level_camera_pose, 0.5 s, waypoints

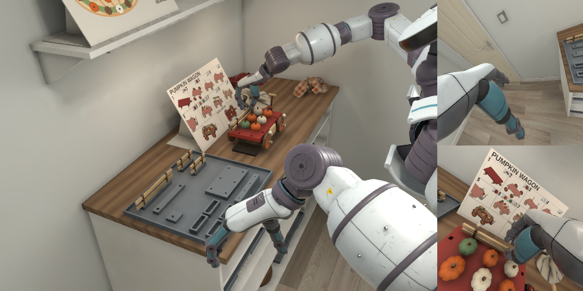R 82 757 1527, -4 100 2, -87 -5 49, 16, tips 22 39 153, 34 76 155, 10 76 155. L 28 629 575, -1 100 0, 100 1 8, 119, tips 21 14 152, 30 -130 154, 6 -130 154. Base. Camera 897, -3 53 85, 100 6 0
R521689632496600502413495549016t500500500i500500500m500500500 L507657394499600500600501508119t500500500i500500500m500500500 B500500500

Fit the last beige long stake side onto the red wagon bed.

R507682616496600502413495549018t500499500i499502500m499501500
